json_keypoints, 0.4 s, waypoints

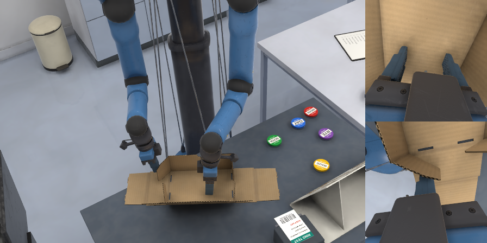R 372 -146 56, 6 17 -98, 100 -2 6, 0. L 427 51 16, 0 -10 -100, -100 2 0, 70. Base. Camera 1525 113 1412, -72 -8 -69, -1 99 -11
{"right": {"points": [365.3, -166.4, 174.0, 362.5, -145.7, 55.4, 382.4, -146.0, 56.6]}, "left": {"points": [427.6, 62.4, 135.4, 382.5, 51.6, 16.0, 472.4, 49.7, 16.0]}, "base": [0.0, 0.0, 0.000]}

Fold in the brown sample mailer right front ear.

{"right": {"points": [379.0, -101.7, 165.3, 375.8, -80.7, 46.7, 396.0, -81.1, 47.8]}, "left": {"points": [427.7, 63.3, 126.3, 382.6, 51.4, 6.9, 472.5, 49.4, 7.0]}, "base": [0.1, 0.1, 0.000]}
